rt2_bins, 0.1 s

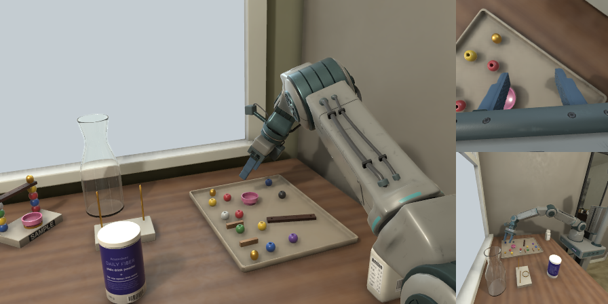R 809 -59 73, 37 34 -86, 68 -73 0, 62. Base. Camera -185 346 541, 88 -30 -36, -33 -94 -2

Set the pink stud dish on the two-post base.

0 121 131 127 128 128 128 112 128 128 128
